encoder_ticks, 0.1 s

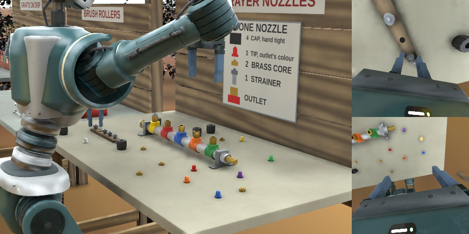R joints 134 55 -106 117 -59 97 -119, 353 -220 315, 0 0 -100, 0 -100 0, 110. L joints 88 91 -107 96 -93 71 -123, 351 531 34, 1 1 -100, -78 62 0, 32. Torso joints 389. Base. Camera -441 -1351 499, 52 83 -21, 85 -53 0
3575,2670,840,3379,1381,3154,691,110,3054,3081,830,3145,995,2859,654,32,389,0,0,2048

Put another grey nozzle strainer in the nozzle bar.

3575,2670,840,3379,1381,3154,691,110,3054,3081,831,3145,995,2859,657,32,389,0,0,2048
